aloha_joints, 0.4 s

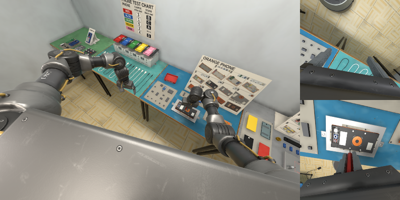R joints 33 2 -8 55 -74 -84 -104, 547 -170 92, 0 0 -100, 6 -100 0, 16. L joints 71 37 -96 80 -70 -12 132, 533 314 169, 0 0 -100, 0 100 0, 110. Torso joints 945. Base. Camera 115 18 840, 50 13 -86, 26 -97 0
[1.239, 0.643, -1.679, 1.401, -1.221, -0.208, 2.307, 1.00, 0.581, 0.028, -0.144, 0.968, -1.285, -1.464, -1.814, 0.14, 0.945, 0.000, 0.000, 0.000]

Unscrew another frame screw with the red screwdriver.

[1.238, 0.642, -1.680, 1.400, -1.219, -0.208, 2.306, 1.00, 0.501, -0.040, -0.004, 1.087, -1.076, -1.607, -1.736, 0.00, 0.945, 0.000, 0.000, 0.000]
